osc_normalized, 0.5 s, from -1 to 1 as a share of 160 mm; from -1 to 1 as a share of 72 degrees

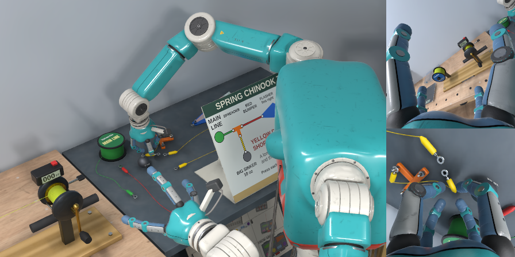R 498 -378 42, -11 -28 -96, 91 35 -21, 26, tips 0 -20 124, 20 0 123, 0 20 124, -20 0 123. L 394 323 431, 66 -75 -7, -74 -67 5, 126, tips 0 73 123, 73 0 123, 0 -73 123, -73 0 123. Base. Camera 278 1261 1258, 4 -82 -57, -100 -3 -3

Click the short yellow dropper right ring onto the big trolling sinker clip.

[-0.005, -0.008, -0.032, 0.002, 0.007, 0.056, 0.58, 0.000, 0.000, 0.000, 0.000, 0.000, 0.000, 0.000, 0.000, 0.000, 0.000, 0.000, 0.000, 0.000, 0.000, 0.000, 0.000, 0.000, 0.000, -1.00, 0.000, 0.000, 0.000, 0.000, 0.000, 0.000, 0.000, 0.000, 0.000, 0.000, 0.000, 0.000, 0.000, 0.000, 0.000]
